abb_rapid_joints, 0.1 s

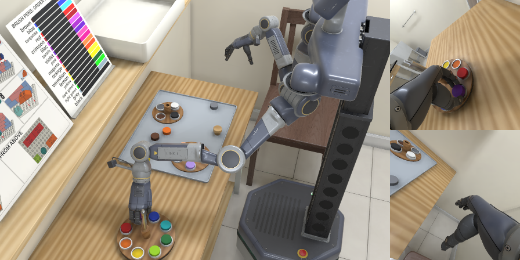R joints 6 13 33 119 16 -100 -33, 402 -341 118, 0 0 -100, 100 0 0, 96, tips 15 -12 123, 21 106 124, 4 106 125, -13 107 122, -28 104 102. L joints 44 61 -57 39 11 -88 95, 536 564 41, 0 0 -100, 26 -97 0, 28, tips 16 -24 125, 24 -67 126, 6 -67 125, -10 -42 57, -22 -41 52. Torso joints 556. Base. Camera 63 1384 1357, 22 -68 -70, -95 -31 0
T_ROB_R: MoveAbsJ [5.7,12.5,33.0,119.2,16.3,-99.8,-32.7], vmax, fine, tool0;
T_ROB_R: g_MoveTo 96.0;
T_ROB_R: Set_thumb [15.0,-12.0,123.1];
T_ROB_R: Set_index [21.1,105.6,124.2];
T_ROB_R: Set_middle [4.0,106.3,125.3];
T_ROB_R: Set_ring [-12.5,106.7,121.6];
T_ROB_R: Set_little [-28.1,104.4,102.2];
T_ROB_L: MoveAbsJ [44.4,60.7,-57.4,39.3,10.5,-87.8,95.1], vmax, fine, tool0;
T_ROB_L: g_MoveTo 28.1;
T_ROB_L: Set_thumb [15.5,-24.2,124.6];
T_ROB_L: Set_index [23.8,-67.0,125.7];
T_ROB_L: Set_middle [5.9,-67.5,125.1];
T_ROB_L: Set_ring [-9.9,-42.3,57.1];
T_ROB_L: Set_little [-21.9,-41.1,52.3];
Set_torso [556.2];
Set_base [0.0,0.0,0.0];

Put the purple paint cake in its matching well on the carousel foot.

T_ROB_L: MoveAbsJ [44.4,60.8,-57.3,39.1,10.5,-87.7,95.1], vmax, fine, tool0;
T_ROB_L: g_MoveTo 13.0;
T_ROB_L: Set_thumb [16.0,-31.2,123.4];
T_ROB_L: Set_index [23.5,-62.9,124.7];
T_ROB_L: Set_middle [5.9,-64.4,124.1];
T_ROB_L: Set_ring [-9.9,-42.5,56.9];
T_ROB_L: Set_little [-21.6,-41.1,52.6];
